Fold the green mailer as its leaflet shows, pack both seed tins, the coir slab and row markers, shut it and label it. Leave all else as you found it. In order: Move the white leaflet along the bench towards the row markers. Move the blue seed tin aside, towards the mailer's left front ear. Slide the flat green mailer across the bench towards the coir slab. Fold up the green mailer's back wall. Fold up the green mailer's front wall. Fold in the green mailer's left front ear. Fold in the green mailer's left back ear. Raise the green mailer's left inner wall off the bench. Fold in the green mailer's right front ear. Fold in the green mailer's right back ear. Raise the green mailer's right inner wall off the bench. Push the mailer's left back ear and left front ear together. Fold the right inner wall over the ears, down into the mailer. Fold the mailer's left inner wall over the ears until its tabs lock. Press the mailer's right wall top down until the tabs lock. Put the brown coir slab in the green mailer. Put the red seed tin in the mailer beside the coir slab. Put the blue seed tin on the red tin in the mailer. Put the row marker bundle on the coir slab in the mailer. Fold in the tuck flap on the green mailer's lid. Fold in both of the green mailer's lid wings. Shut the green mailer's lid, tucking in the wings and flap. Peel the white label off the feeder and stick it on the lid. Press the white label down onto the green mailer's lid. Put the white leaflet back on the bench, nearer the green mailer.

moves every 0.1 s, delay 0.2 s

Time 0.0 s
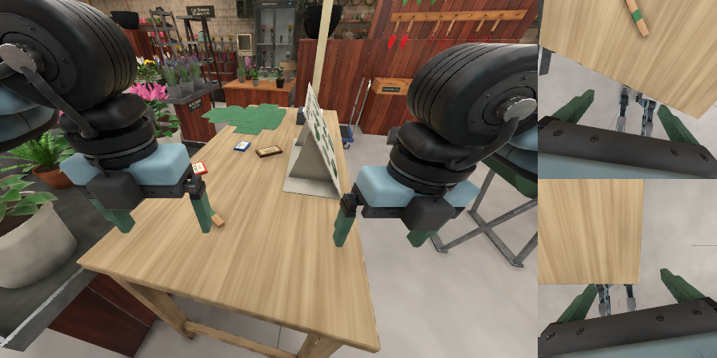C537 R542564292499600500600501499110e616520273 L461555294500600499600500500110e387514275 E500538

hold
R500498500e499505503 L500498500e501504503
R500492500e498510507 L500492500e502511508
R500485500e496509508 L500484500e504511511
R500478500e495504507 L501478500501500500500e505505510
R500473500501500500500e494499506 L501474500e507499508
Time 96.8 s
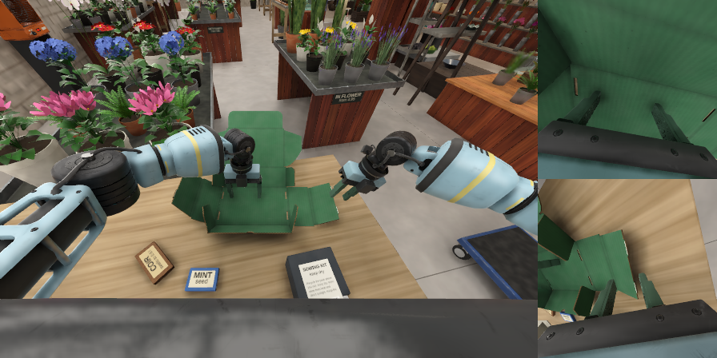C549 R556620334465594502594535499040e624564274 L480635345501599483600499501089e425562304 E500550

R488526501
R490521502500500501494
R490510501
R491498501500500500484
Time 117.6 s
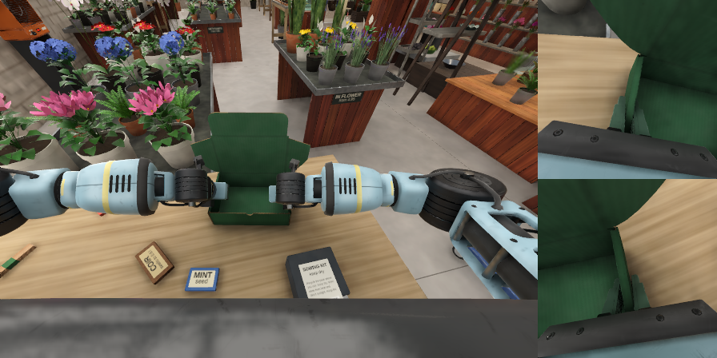C549 R516633341505587549600495499016e586569298 L456628343501587550600500500009e387557289 E500550

hold
hold
L501511500499500502500
L500515500499500503500
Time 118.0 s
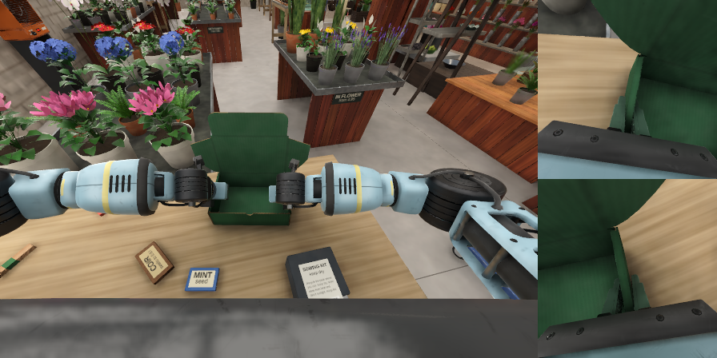C549 R516633341505587549600495499016e586569297 L456628343500587550600500500008e387557289 E500550

L500519500499500503500
L500522499499499504508
L499523499498499506500
L499521500498499507508
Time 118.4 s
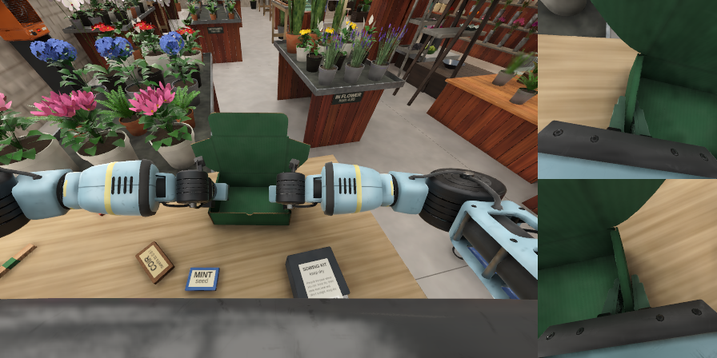C549 R516633342505587549600495499016e586569298 L456629344500586551600500499009e388557290 E500550

L500517501500500505508
L500515502500500503508
hold
L500513502
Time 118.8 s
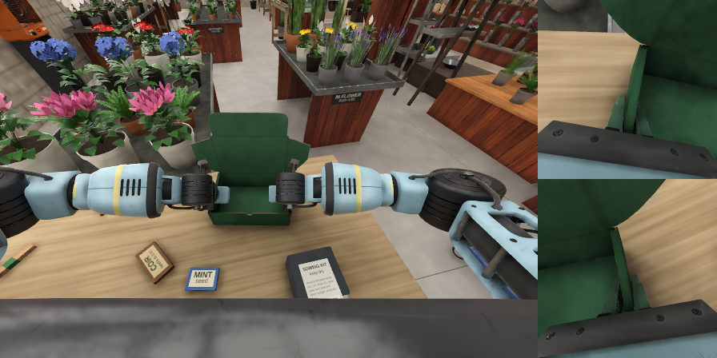C549 R516633342505587549600495499016e586569298 L456632343496587549600505499012e390559291 E500550

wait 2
L500515502
L500517502
hold
L500517502
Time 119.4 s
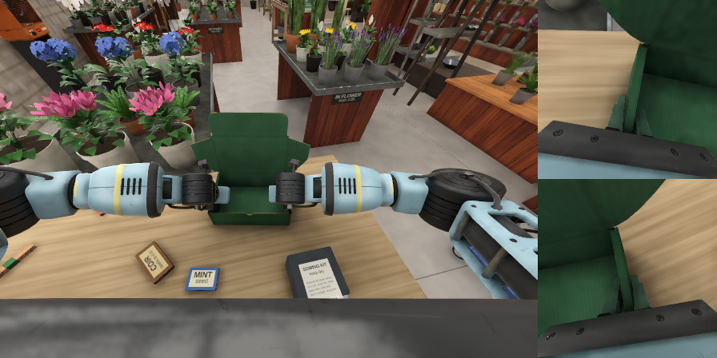C549 R516633342505587549600495499016e586569298 L456632343496588548600505499012e390558291 E500550

hold
hold
hold
hold
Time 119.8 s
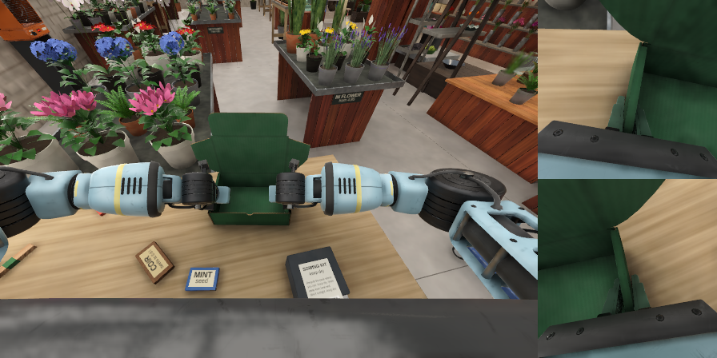C549 R516633342505587549600495499016e586569298 L456632343496588548600505499012e390559291 E500550

R502500501501501503500 L500516503503499502510
R502495500501501506492 L500516503503499502504
R502495501502500504491
R501499502
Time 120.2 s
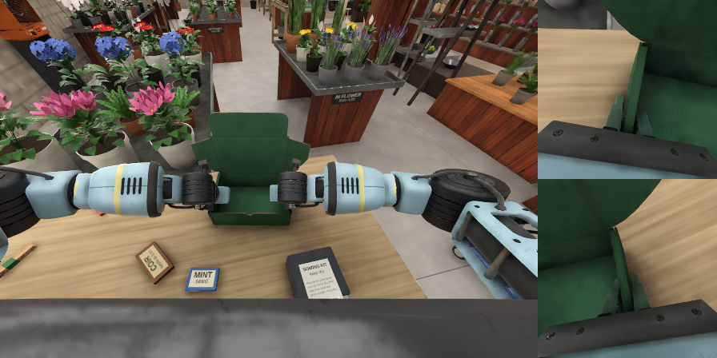C549 R516632341502588548600498498016e587569297 L456632343496588547600505499020e390558291 E500550

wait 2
R500501503500501500497 L499510502
L499504502503499502500
L499503503
hold
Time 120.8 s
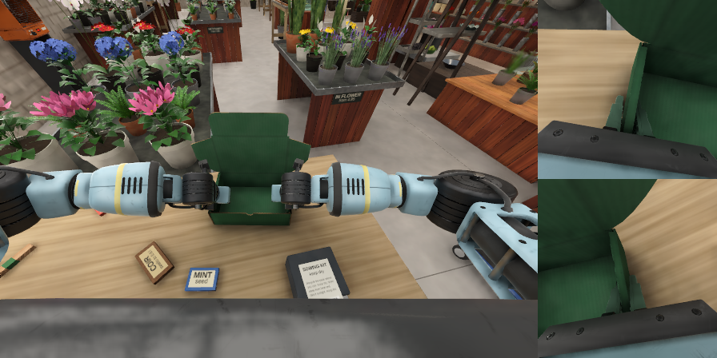C549 R516631341500587549600501498009e589569296 L456632342496588547600505499016e390558291 E500550

hold
hold
R500501500
hold
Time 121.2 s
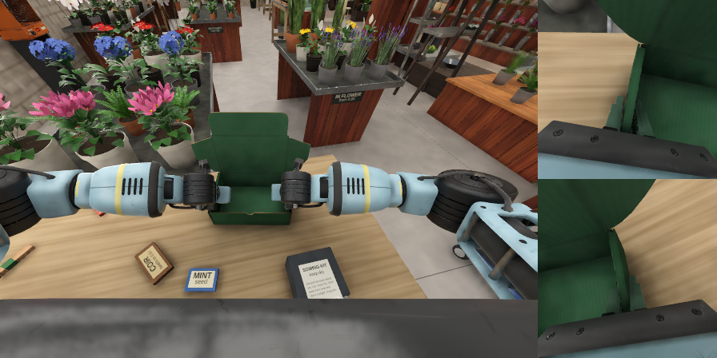C549 R516631341500587549600501498009e589568296 L456632343495587549600506499016e390558291 E500550

R500503500501500499500
R501507500500500498500 L499505500
R501510500500501497500
R501514500500501496500
R502517500500501495500
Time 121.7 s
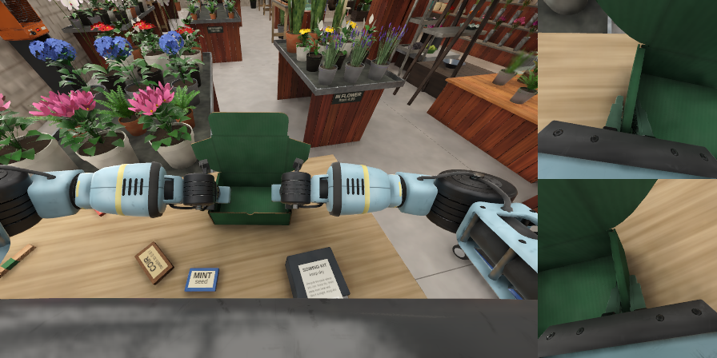C549 R516631341500587549600500499009e589568296 L456632343494587549600507500016e390558291 E500550

R502521500499501494508
R502522500
R502520500499502494508
R501517500501501496508
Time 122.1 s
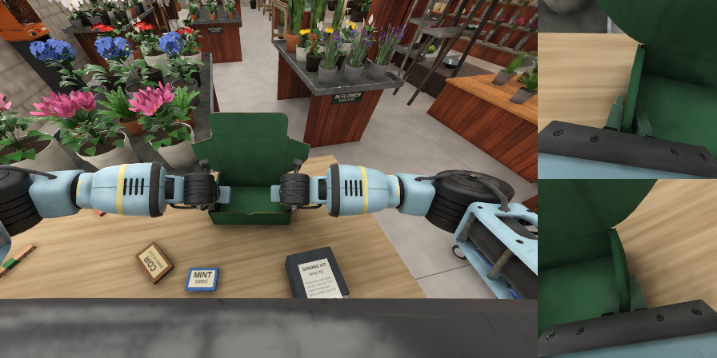C549 R516632342501586550600499500010e588569297 L456632343494587549600507500016e390559292 E500550

hold
hold
R501517501
R501519501
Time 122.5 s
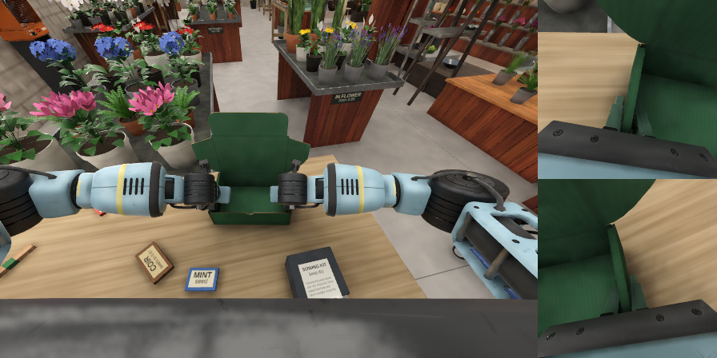C549 R516633341504588548600496499012e587569297 L456632343494587549600507500016e391558292 E500550

hold
hold
hold
R501518501503501497510 L499500500501500497503
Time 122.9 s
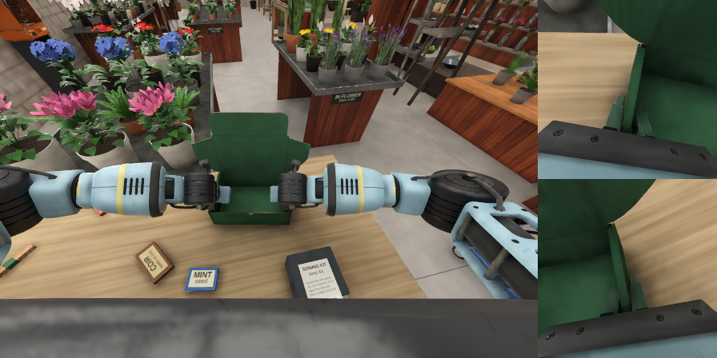C549 R516633341504588548600496499012e587569297 L456632343494587549600507500016e391559292 E500550

R501518502503501497505 L500496500501500494500
L500496502501500495500
R501517502
R500512502503501499500
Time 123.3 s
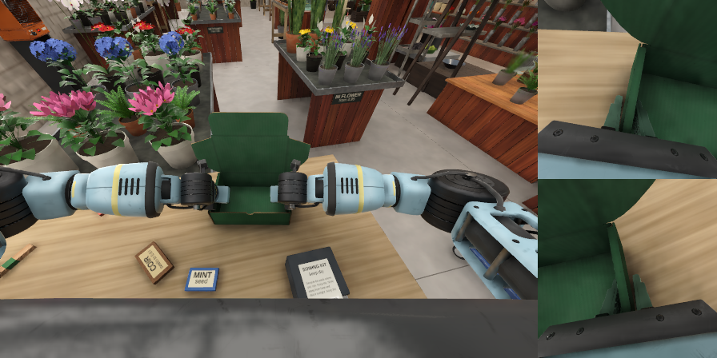C549 R516633341504588547600496499016e587569297 L456631343498587549600502500019e389558290 E500550

R500507502503502501500 L499501502
R500501502504502503500
R499496502504501503517 L500499501500500500514
R500493502 L500495500
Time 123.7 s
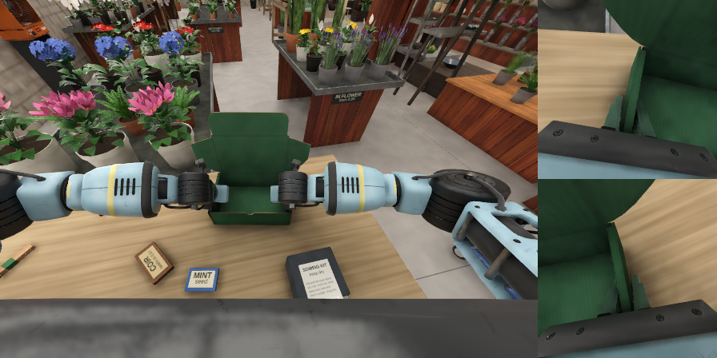C549 R516633340503589546600497499016e588569297 L456630343500587549600501500019e388558289 E500550

R500491501 L500492500
R500494499501500500500 L500495500
hold
hold
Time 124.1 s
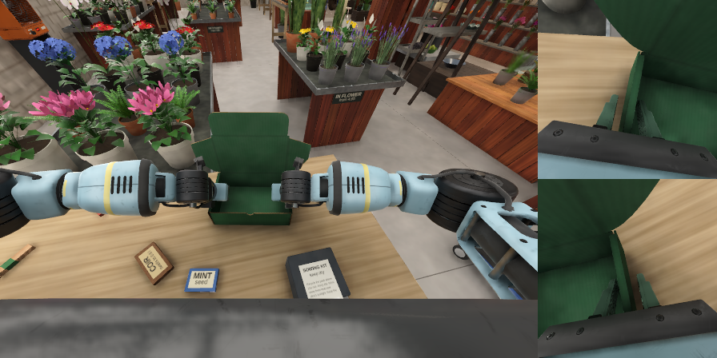C549 R516630341501587549600500498033e589568296 L456628343500587549600500500033e388557289 E500550

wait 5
R500501499
hold
R500501499
hold
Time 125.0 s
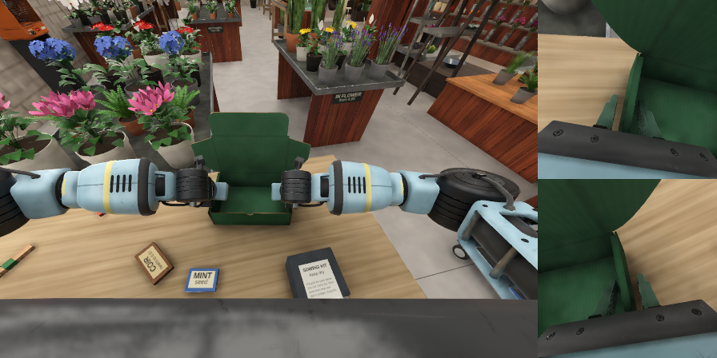C549 R516629341501587549600500498033e590568296 L456628343500587549600501500033e388557289 E500550

hold
R501483497490500501500 L499483497491499499500
R502465493481500501503 L498465493481499499503
R506456491479499501500 L494457491478499499500
R514459487479499501509 L487460488479500500508
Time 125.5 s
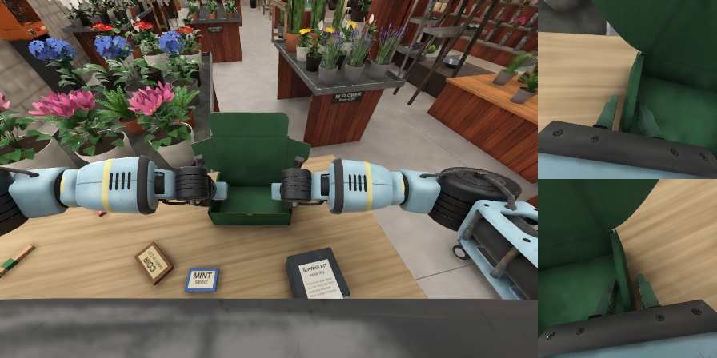C549 R516627340501590544600500498033e590566296 L456625342500590544600500500033e387555289 E500550

R529467483485500501500 L473467484486500500500
R541477480492500501506 L460477481492500500506
R541484481495500500500 L459484481495500500500e471489473
R533487485 L467488485
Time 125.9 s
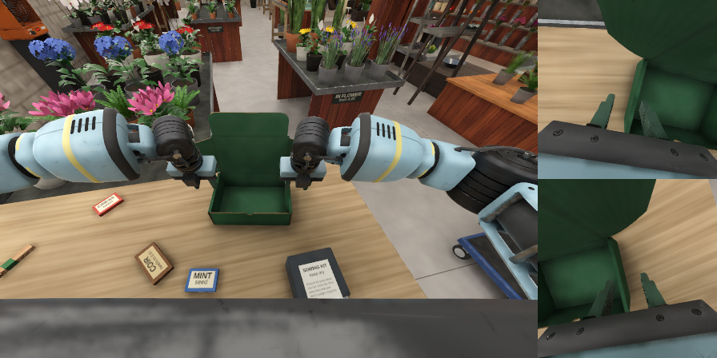C549 R523610334499598518600502498045e596556296 L450608337501598518600499501044e383544287 E500550

R519493492 L481494493498500500500
R507499498499500500500
hold
hold
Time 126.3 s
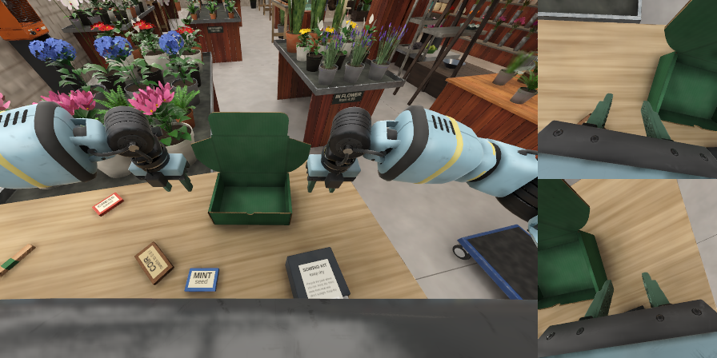C549 R537604328498599515600502498051e609553290 L436602331501599514600499500050e373541278 E500550

hold
L500500499
R500499500
hold
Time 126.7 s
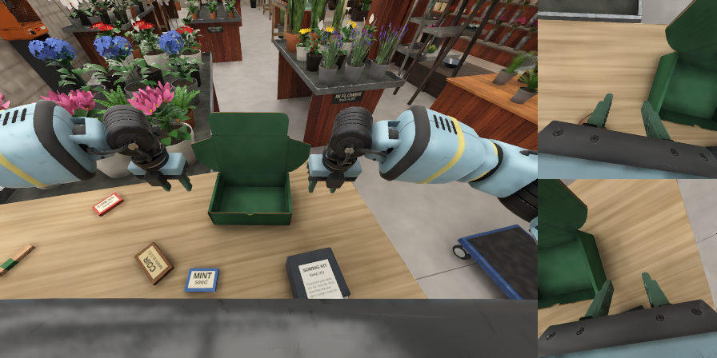C549 R537604328498599514600502499051e609553290 L436602331501599513600499500050e373541278 E500550

hold
hold
L493507483499489499508
L485515464497478498518
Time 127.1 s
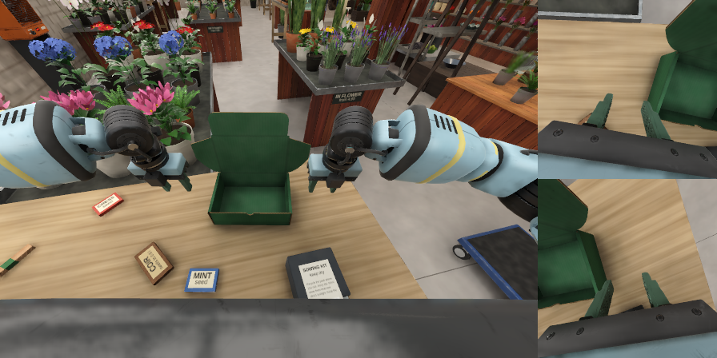C549 R537604328498599514600502498051e609553290 L436602331501599513600499500050e373541278 E500550

L480520452496472498500
L479522447495468498511
L479523445494467497500
L480523446494468497506
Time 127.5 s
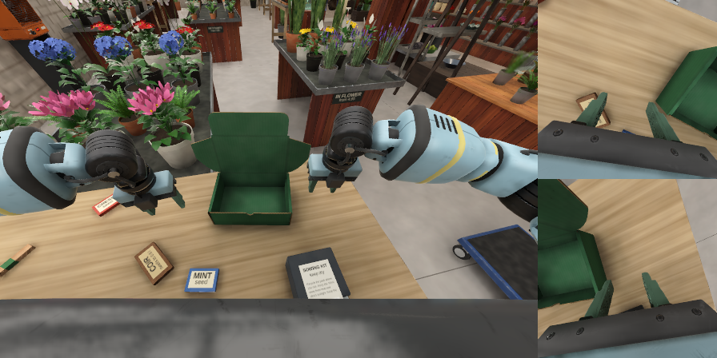C549 R537604328498599514600502499051e609553290 L429609315499600509594498534075e367543269 E500550

L483519453495472498500
L487514465496479499500
L493508481498488499500
hold
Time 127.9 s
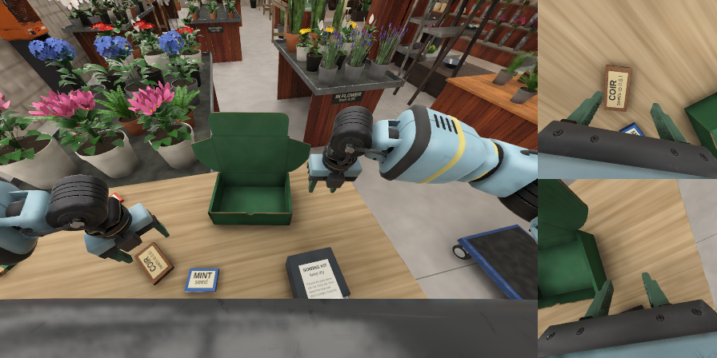C549 R537604328498599514600502499051e609553290 L420618293500600501569499572084e358547252 E500550

L500500500
L500500500
hold
hold
L497520499499501500500
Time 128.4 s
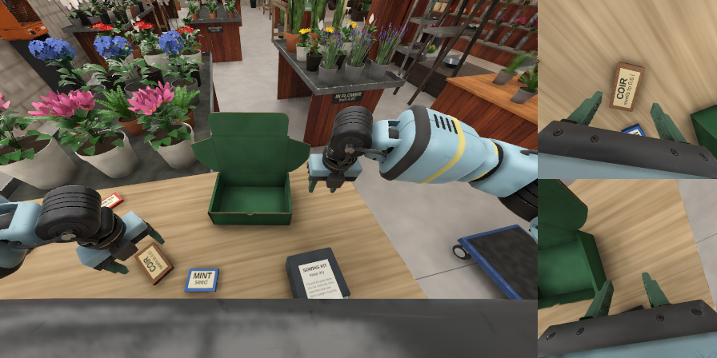C549 R537604328498599514600502498051e609553290 L419620290501600500565499576084e356547247 E500550

L495538499499501500494e502506506
L497537499
L499525500
L500513499
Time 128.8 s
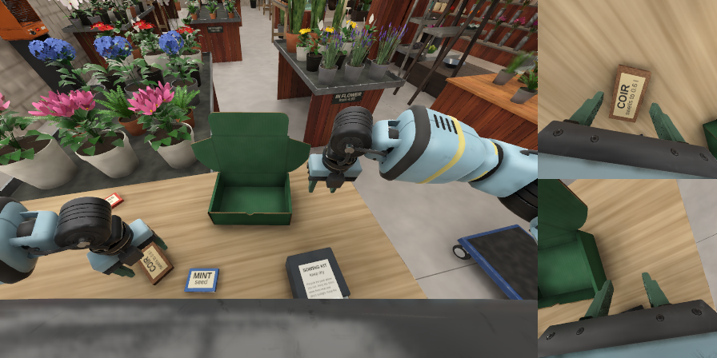C549 R537604328498599514600502499051e609553290 L418630289501600499565500576078e357549248 E500550

L500504500
hold
hold
hold
hold
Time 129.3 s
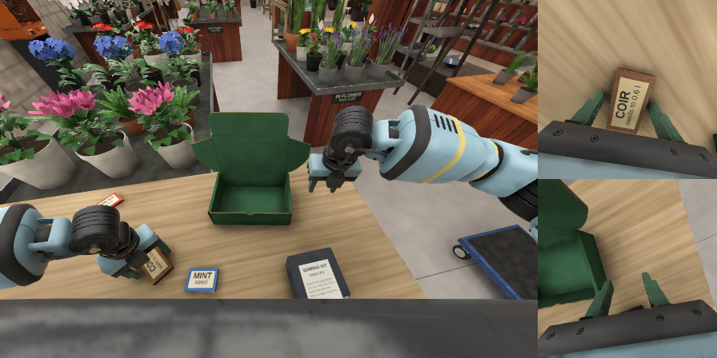C549 R537604328498599514600502499051e609553290 L418635289501600499565500576078e358551250 E500550

hold
hold
L500499500
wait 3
L500500500500500500460
L500500500500500500460
L500500500500500500460
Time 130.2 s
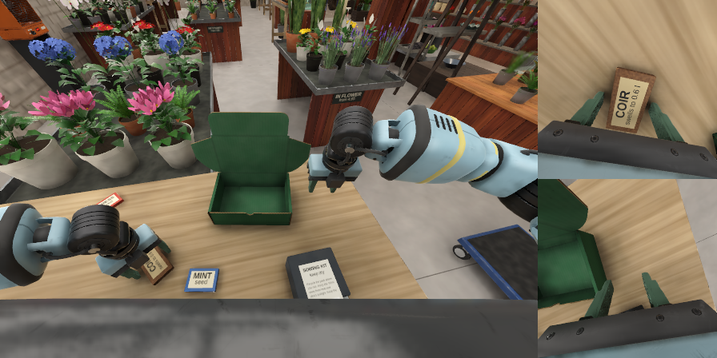C549 R537604328498599514600502498051e609553290 L418635289501600499565500576078e358551250 E500550

L500500500500500500460
L500500500500500500490
L500500500500500500490
L500492500500500500490
L500477500
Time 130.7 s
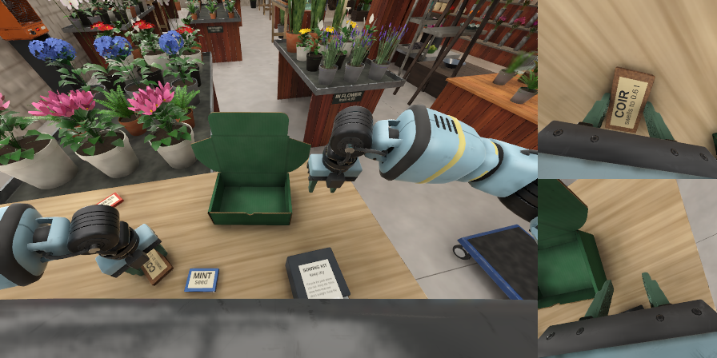C549 R537604328498599514600502498051e609553290 L418635289501600499565500576057e358551250 E500550

L500465500
L500459500
L500468500
L500485501
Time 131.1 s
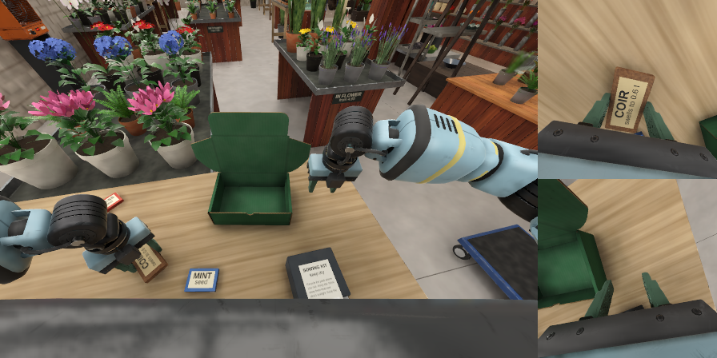C549 R537604328498599514600502499051e609553290 L418623289501600500565500576057e357548247 E500550

hold
hold
hold
L512495512500506501500
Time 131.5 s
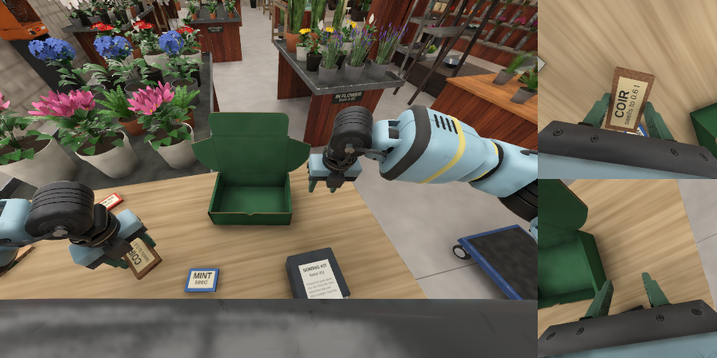C549 R537604328498599514600502498051e609553290 L418617290501600499565500576057e356546246 E500550

L524490525500513501500
L534487535500517500500e521496551
L539487538500518500500e527494554
L542489538500519500500e532494553
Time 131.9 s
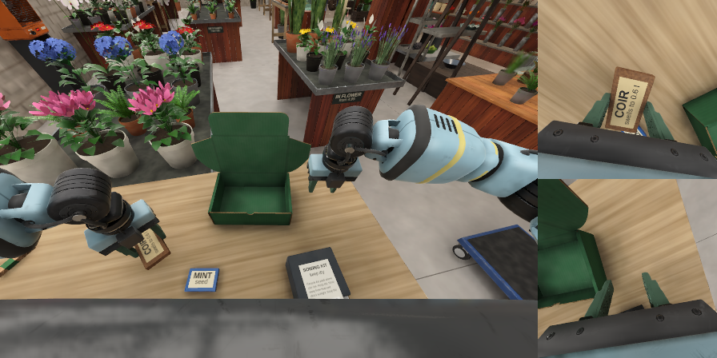C549 R537604328498599514600502498051e609552290 L425614297500600499575501567057e359546254 E500550

L544492537501519500500e536497549
L545494537501519500500e539499545
L545496536500519500500e542499541
L545497536500520500500
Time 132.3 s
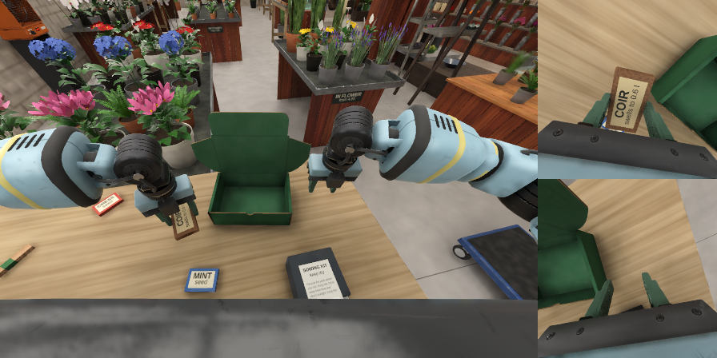C549 R537604328498599514600502498051e609553290 L444610313500600499591501542057e373544278 E500550

L545498535501519500500
L542499532501518500500
L536502530501516500500
L525513524501511500500
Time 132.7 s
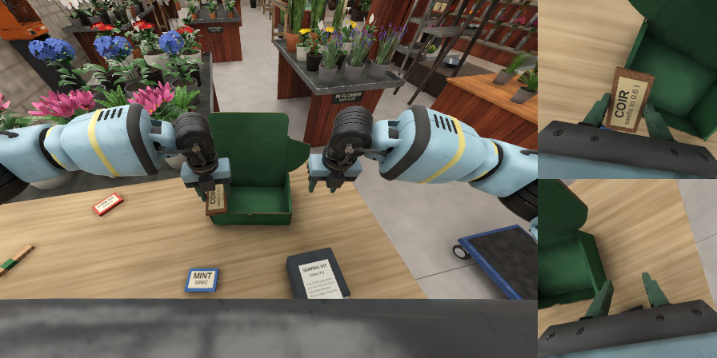C549 R537604328498599514600502498051e609553290 L465609328499600499599501514057e393544294 E500550

L514526517501506500500
R499500500 L505539512
L500546509
L499541507500500500500
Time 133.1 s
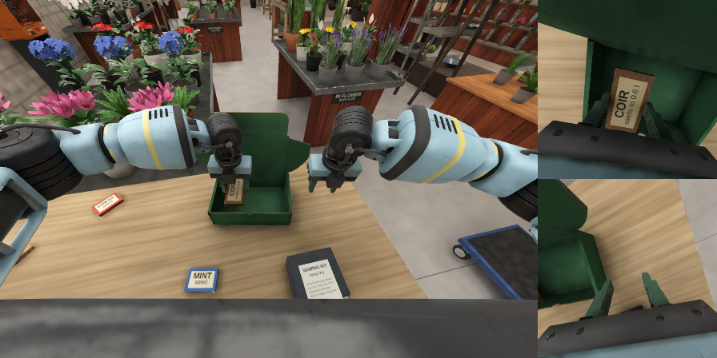C549 R537604328498599514600502498051e609553290 L475616338499600499600501499057e408548301 E500550

L499530505
L499520502
L499514500
L499507500
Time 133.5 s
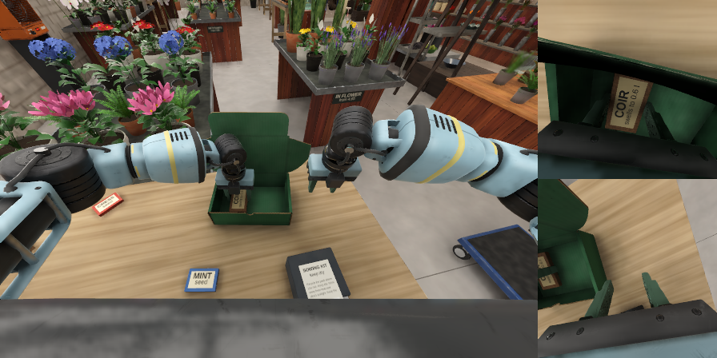C549 R537604328498599514600502498051e609553290 L475632340499600499600501499057e412557301 E500550

L499506499500500500500
hold
hold
L499506499500500501510
hold
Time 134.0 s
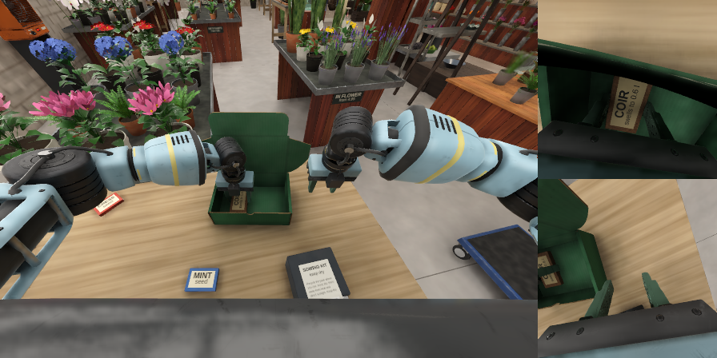C549 R537604328498599514600502499051e609553290 L475634341500600499600500499057e412558301 E500550

L500503500500500500500
hold
L500499500
L500487500
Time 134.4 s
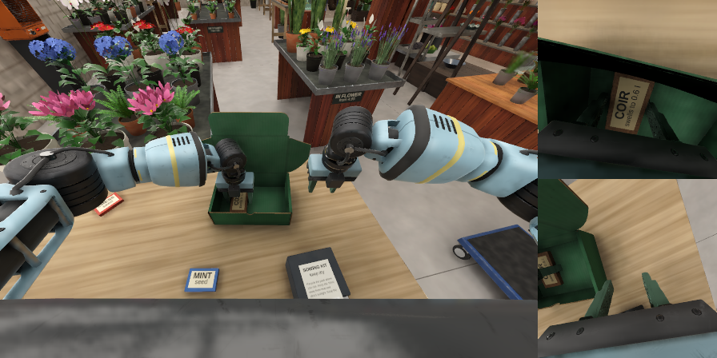C549 R537604328498599514600502498051e609553290 L475635340500600499600500499067e412559301 E500550

L500471500e496481502
L500455501
L499448500
L495453499500498500500
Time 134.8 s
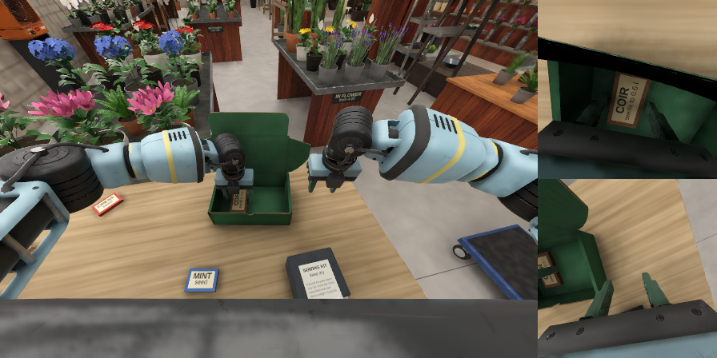C549 R537604328498599514600502499051e609552290 L475629340500600499600500499067e411555301 E500550

L487462499500496501508
L473479497501493501500
L459493496502489501511
L447503495502486501500
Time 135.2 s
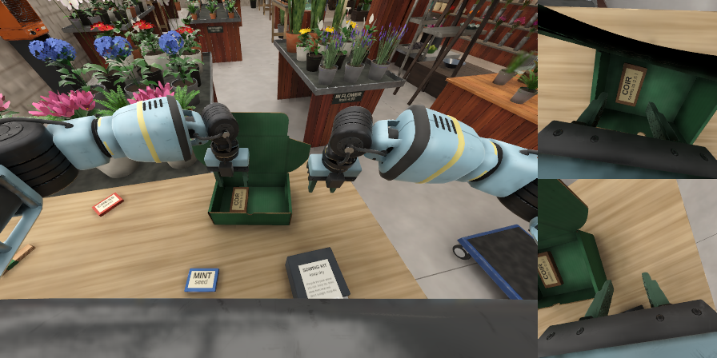C549 R537604328498599514600502499051e609553290 L472609340499600500600501502072e406545301 E500550

L441506496502484501509
L440509496502484501500
L440511498503484502509e465500472
L440512498503483502500e469499472
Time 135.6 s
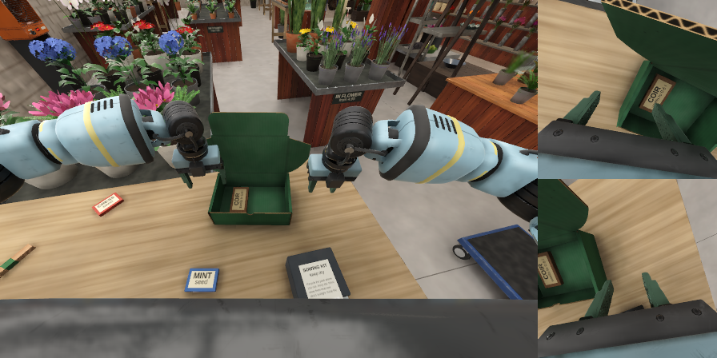C549 R537604328498599514600502499051e609553290 L450608339497600503597502522092e389544292 E500550

L440512499503483502504
L440513499502484502500
L440511499503484502500
L440510499503484502500
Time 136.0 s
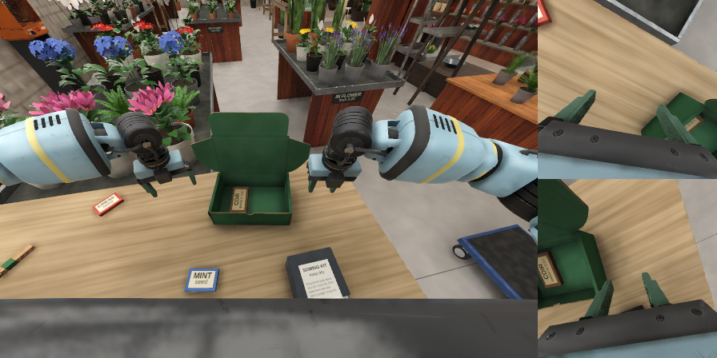C549 R537604328498599514600502499051e609553290 L423613338494600506589503546105e375545279 E500550

L440509498503484502500
L440507497503484502500
L441505496503484501500
L450503497503486501500
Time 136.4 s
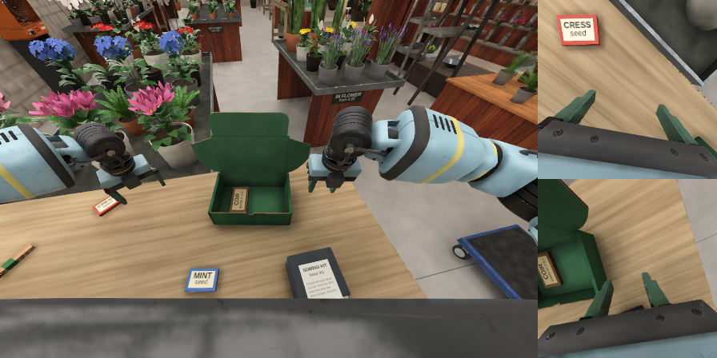C549 R537604328498599514600502499051e609553290 L396618338489599508574502567105e366546267 E500550

L462502497502490501500e494497489
L479501498501495501500
L493500500500498501500
hold
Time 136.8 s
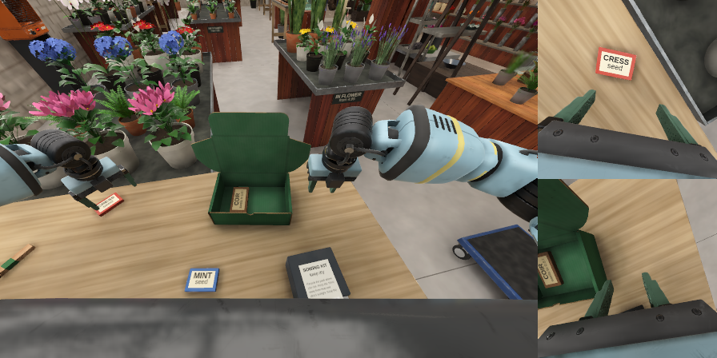C549 R537604328498599514600502499051e609553290 L374620337486599509559500581105e361546259 E500550

hold
hold
B500505500
B501513499
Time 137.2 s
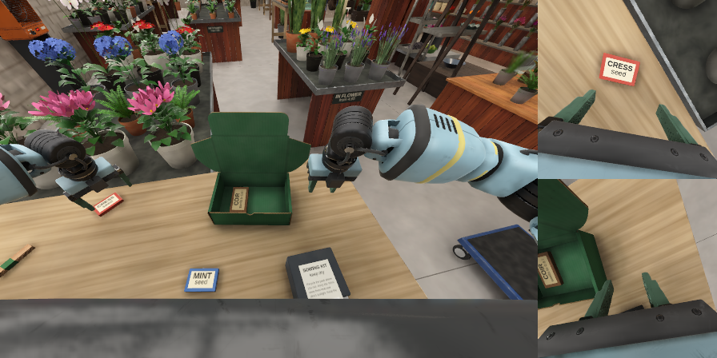C549 R537604328498599514600502499051e609553290 L372619337485598509557501582105e361546259 E500550

B501521498
B501526497
B501526497
B501523498
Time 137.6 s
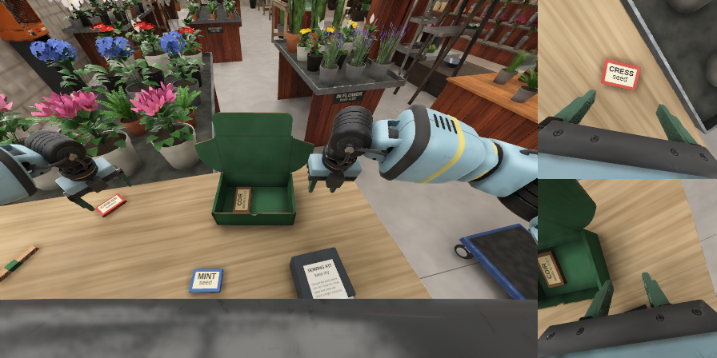C549 R537604328498599514600502499051e608553290 L372619336485598509557501582105e361546259 E500550

B501516499
hold
hold
hold
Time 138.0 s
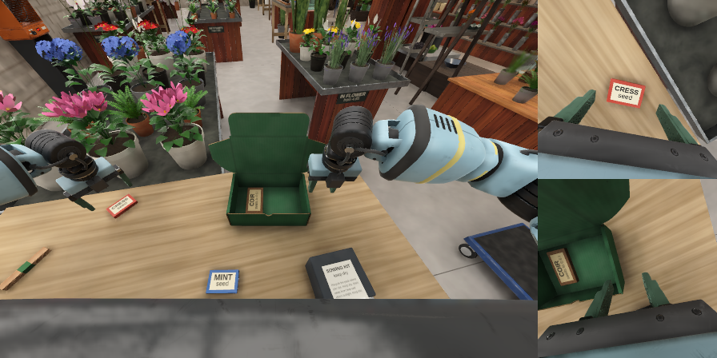C549 R537604328499599514600502498051e609553290 L373620337485598509557501582105e362546259 E500550

hold
hold
hold
hold
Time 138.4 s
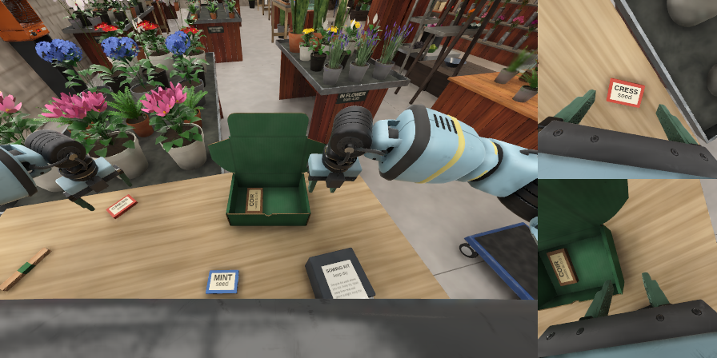C549 R537604328498599514600502499051e608553290 L372619336485598509557501582105e361546259 E500550

hold
L501519498
L502538497500499499495
L501538498
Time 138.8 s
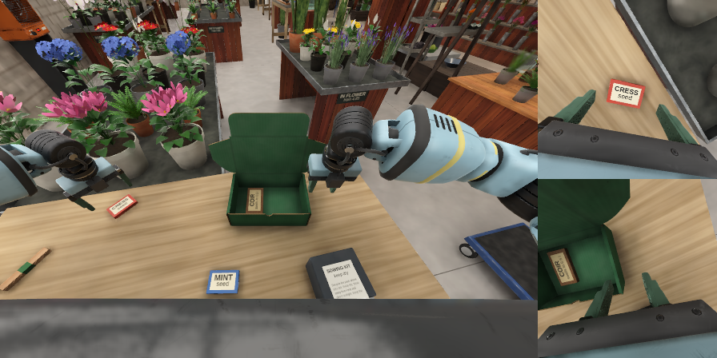C549 R537604328498599514600502499051e609553290 L372619336485598509557501582105e361546259 E500550

L501526500
L501513500
hold
L500500500
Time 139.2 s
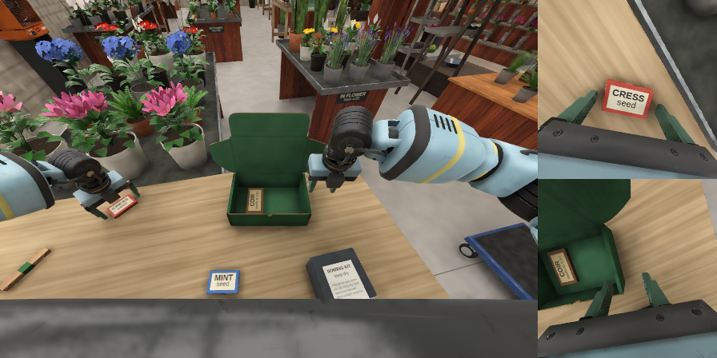C549 R537604328498599514600502498051e609553290 L373634336486599509557501582100e363551261 E500550

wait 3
L500500500500500500460
L500500500500500500460
L500500500500500500460
L500500500500500500460
